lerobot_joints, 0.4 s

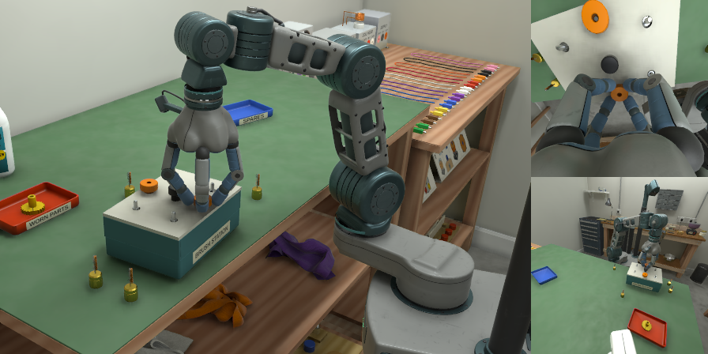R joints 22 -68 9 74 -1 97 -153, 463 191 1165, 0 0 -100, -95 -33 0, 25, tips 0 -22 158, 22 0 158, 0 23 158, -23 0 158. Torso joints 591. Base. Camera 151 1064 1653, 21 -87 -44, -97 -25 5
{"j1.pos": 22.3, "j2.pos": -67.7, "j3.pos": 9.0, "j4.pos": 74.0, "j5.pos": -1.0, "j6.pos": 97.0, "j7.pos": -152.6, "grip.pos": 16, "thumb_x.pos": 0.0, "thumb_y.pos": -21.7, "thumb_z.pos": 158.1, "index_x.pos": 21.9, "index_y.pos": 0.0, "index_z.pos": 158.1, "middle_x.pos": 0.0, "middle_y.pos": 22.8, "middle_z.pos": 158.3, "ring_x.pos": -23.2, "ring_y.pos": 0.0, "ring_z.pos": 157.8, "t1.pos": 591.2, "forward.pos": 0.0, "left.pos": 0.0, "turn_left.pos": 0.0}

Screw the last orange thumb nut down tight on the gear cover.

{"j1.pos": 19.3, "j2.pos": -64.1, "j3.pos": 6.9, "j4.pos": 77.0, "j5.pos": -0.6, "j6.pos": 96.2, "j7.pos": -104.3, "grip.pos": 5, "thumb_x.pos": 0.0, "thumb_y.pos": -3.0, "thumb_z.pos": 146.7, "index_x.pos": -6.2, "index_y.pos": 0.0, "index_z.pos": 140.4, "middle_x.pos": 0.0, "middle_y.pos": -8.5, "middle_z.pos": 139.9, "ring_x.pos": 7.4, "ring_y.pos": 0.0, "ring_z.pos": 139.8, "t1.pos": 591.2, "forward.pos": 0.0, "left.pos": 0.0, "turn_left.pos": 0.0}
